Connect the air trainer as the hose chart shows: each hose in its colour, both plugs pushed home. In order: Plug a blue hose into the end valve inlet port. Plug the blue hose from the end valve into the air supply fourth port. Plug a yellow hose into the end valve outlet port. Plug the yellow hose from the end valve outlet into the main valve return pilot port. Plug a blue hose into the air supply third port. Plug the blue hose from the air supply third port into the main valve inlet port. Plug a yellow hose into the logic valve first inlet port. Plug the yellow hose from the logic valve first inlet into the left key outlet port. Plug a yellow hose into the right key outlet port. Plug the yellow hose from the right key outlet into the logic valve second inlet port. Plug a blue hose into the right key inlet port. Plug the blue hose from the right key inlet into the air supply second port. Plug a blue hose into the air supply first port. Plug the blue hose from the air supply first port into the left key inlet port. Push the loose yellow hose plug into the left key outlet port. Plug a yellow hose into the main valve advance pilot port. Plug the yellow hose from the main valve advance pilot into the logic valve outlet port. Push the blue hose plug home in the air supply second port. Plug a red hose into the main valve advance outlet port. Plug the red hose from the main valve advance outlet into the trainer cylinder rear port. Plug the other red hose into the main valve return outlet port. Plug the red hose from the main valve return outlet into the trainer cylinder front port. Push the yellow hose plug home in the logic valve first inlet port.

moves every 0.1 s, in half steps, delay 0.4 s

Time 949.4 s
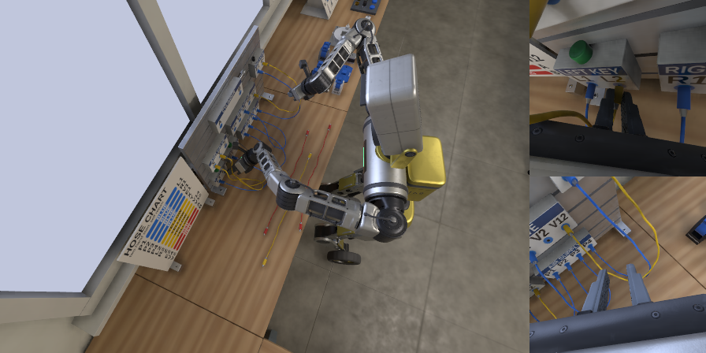C566 R515728445461577550579500561026e581685474 L440772373425565488534553578012e506705321

L503500498
hold
hold
L502500499500500500515
hold
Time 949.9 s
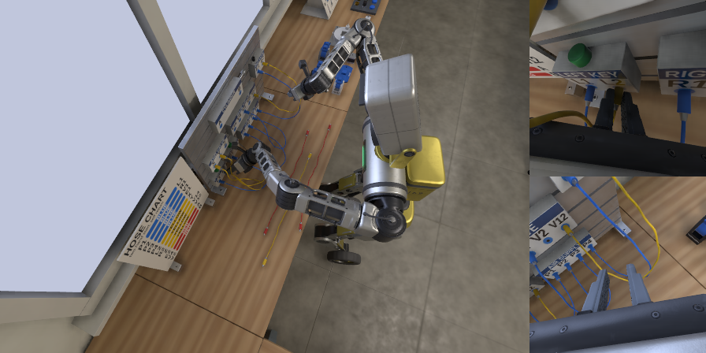C566 R515728445461577550579500561026e581685475 L440773373424564489534553577011e506704320

hold
L500498500
R500500500500500500495 L503498500
L515488503
L531472504500498500500
